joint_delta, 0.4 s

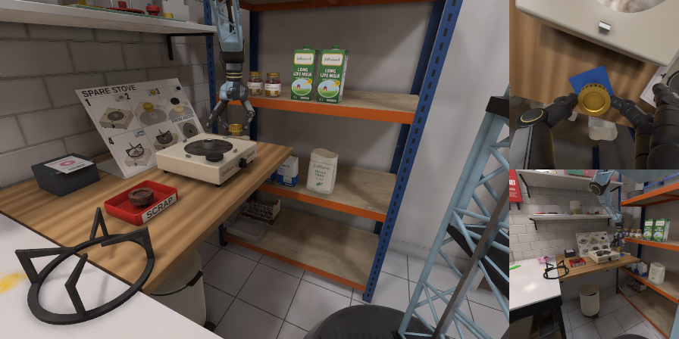R joints 25 94 -52 65 -104 -54 98, 561 -615 96, 0 0 -100, 100 -9 0, 51, tips 0 -38 175, 30 106 171, 0 35 178, -30 106 171. Torso joints 821. Base. Camera 379 395 379, 9 -90 -43, -99 -10 1

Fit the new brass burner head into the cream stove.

R420437521620503517332485t500523493i500492504m500465488r500494503 B500500500
